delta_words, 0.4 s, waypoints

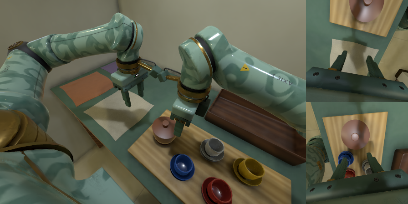R 87 300 205, -1 100 -1, 50 1 87, 55. L -68 298 317, 1 100 1, -62 1 -79, 56. Base. Head 38 45. Camera 451, 0 71 71, 100 0 0

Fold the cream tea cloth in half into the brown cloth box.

R left 13 down 2 away 4 cw 8 L right 0 tipaway 0 B500500500
